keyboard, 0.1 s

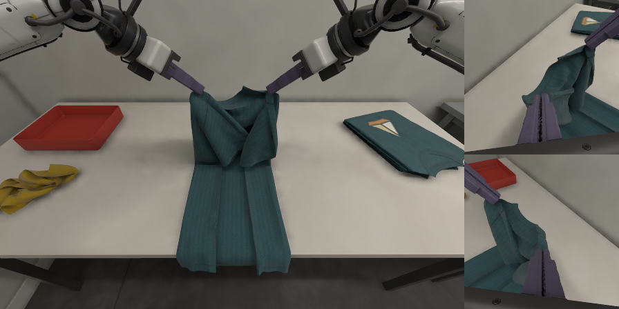R 106 211 451, -50 71 50, 71 0 70, 2. L -90 212 455, 50 71 49, 70 0 -71, 3. Base. Head 0 45. Camera 1305, 0 71 71, 100 0 0

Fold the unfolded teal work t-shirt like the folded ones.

R> w7 L> w7 x2 B -8 0 0.0
